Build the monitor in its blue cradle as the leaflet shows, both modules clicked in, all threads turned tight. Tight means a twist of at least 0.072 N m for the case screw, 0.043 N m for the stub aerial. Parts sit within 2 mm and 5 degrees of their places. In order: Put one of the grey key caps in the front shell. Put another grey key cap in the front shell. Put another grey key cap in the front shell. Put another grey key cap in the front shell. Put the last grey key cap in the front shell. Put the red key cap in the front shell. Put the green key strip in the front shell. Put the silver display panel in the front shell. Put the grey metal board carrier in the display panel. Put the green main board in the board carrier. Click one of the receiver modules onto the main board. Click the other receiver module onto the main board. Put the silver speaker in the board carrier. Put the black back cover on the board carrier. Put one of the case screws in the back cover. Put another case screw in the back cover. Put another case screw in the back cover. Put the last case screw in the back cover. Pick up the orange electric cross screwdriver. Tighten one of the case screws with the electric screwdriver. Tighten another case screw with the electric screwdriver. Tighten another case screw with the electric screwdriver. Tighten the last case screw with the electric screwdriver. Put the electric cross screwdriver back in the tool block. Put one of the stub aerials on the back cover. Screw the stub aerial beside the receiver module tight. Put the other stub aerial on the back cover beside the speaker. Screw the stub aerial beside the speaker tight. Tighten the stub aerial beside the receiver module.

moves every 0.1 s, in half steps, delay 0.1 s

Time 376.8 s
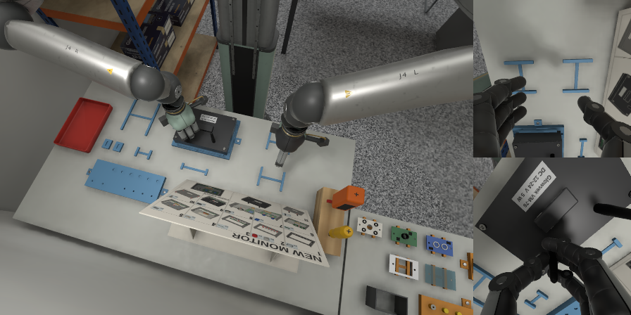C570 R453676341500600500542500409006t500488644i523497643m500512647r477499643e385577351 L530664317500600500463500407069t500544645i523457647m500457647r477457647e591552302

R495498495500556500500
R495500497500556502500
R496500499500552502500e500504502
R495500497498530500500
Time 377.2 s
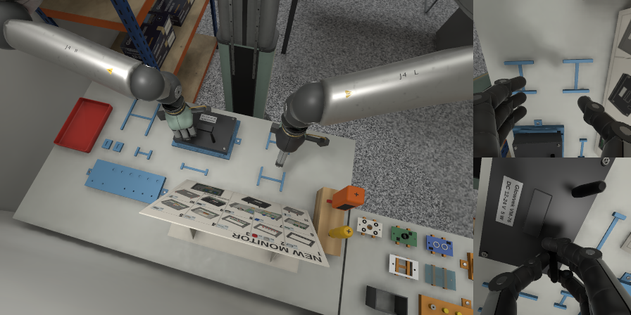C570 R453676340500600501506501400006t500488644i523497643m500512647r477499643e385579352 L531664317500600500463500407069t500544645i523457647m500457647r477457647e590552302

R495500497498510500500
hold
hold
Rt500510496m500488495
